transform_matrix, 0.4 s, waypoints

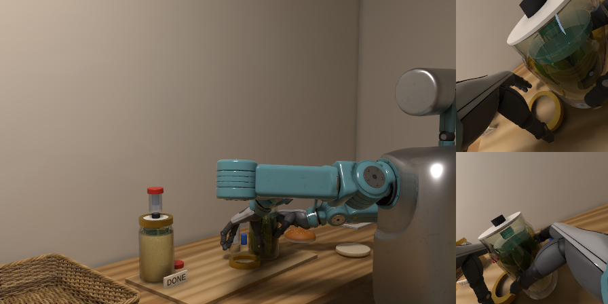R 479 317 89, -24 91 -34, 97 26 0, 96, tips 15 -12 123, 21 106 124, 4 106 125. L 423 410 59, 0 0 -100, -79 -61 0, 96, tips 15 13 123, 21 -106 124, 4 -106 125. Base. Camera -959 930 529, 94 -32 -13, -32 -95 -1
right matrix: -0.086 0.966 -0.242 0.479 0.330 0.257 0.908 0.317 0.940 -0.002 -0.341 0.089; gripper: 0.096; thumb: 0.015 -0.012 0.123; index: 0.021 0.106 0.124; middle: 0.004 0.106 0.125
left matrix: 0.612 -0.791 0.004 0.423 -0.791 -0.612 0.003 0.410 0.000 -0.005 -1.000 0.059; gripper: 0.096; thumb: 0.015 0.013 0.123; index: 0.021 -0.106 0.124; middle: 0.004 -0.106 0.125
base: 0.000 0.000 0.000

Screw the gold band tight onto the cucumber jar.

left matrix: 0.609 -0.793 0.004 0.423 -0.793 -0.609 -0.001 0.410 0.003 -0.002 -1.000 0.029; middle: 0.004 -0.107 0.125
